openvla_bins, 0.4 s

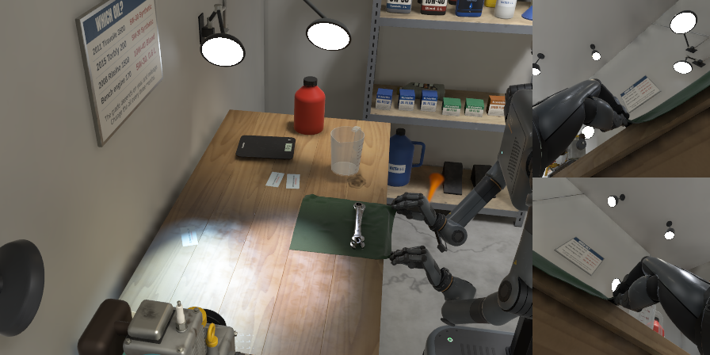R 429 97 1945, -97 -6 22, -6 -86 -51, 0, tips 15 40 124, 24 49 125, 6 49 125, -13 48 121. L 380 233 1731, -98 -5 21, 7 85 52, 0, tips 15 -43 124, 24 -51 125, 6 -50 126, -13 -48 121. Base. Camera 1126, -1 -85 -53

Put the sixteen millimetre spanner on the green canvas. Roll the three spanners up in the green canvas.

124 119 124 124 137 112 0 128 128 128 128 128 128 128 128 128 128 128 128 124 119 122 124 137 113 0 128 128 128 128 128 128 128 128 128 128 128 128 128 128 128
